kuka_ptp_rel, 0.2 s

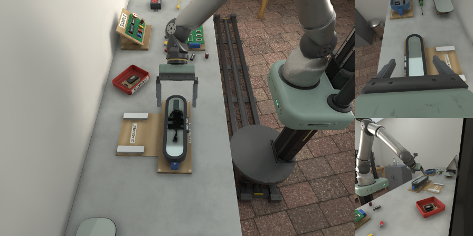R joints -7 30 2 104 60 56 59, 541 245 136, 0 74 -67, 100 0 0, 100. Torso joints 505. Camera 533 724 709, 1 -59 -81, -100 -2 0

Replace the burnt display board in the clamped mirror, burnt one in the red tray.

PTP_REL {A1 1.78, A2 -2.83, A3 -1.20, A4 -0.46, A5 -2.32, A6 3.88, A7 1.77}
